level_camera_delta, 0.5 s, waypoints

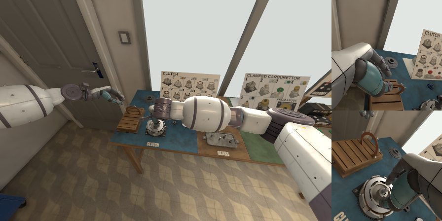R -65 550 435, -1 100 1, -28 -1 96, 22, tips 22 28 154, 23 87 154, 8 55 93. L -292 471 546, 73 69 -3, 0 -4 -100, 12, tips 22 -42 153, 30 -74 155, 5 -75 155. Base. Head 6 46. Camera 646, 0 72 70, 100 0 0

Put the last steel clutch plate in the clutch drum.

R500500500500500500501t500500500i500500500m500500500 L500546506509508502501t500501500i500499499m500500500 B500500500 E499500
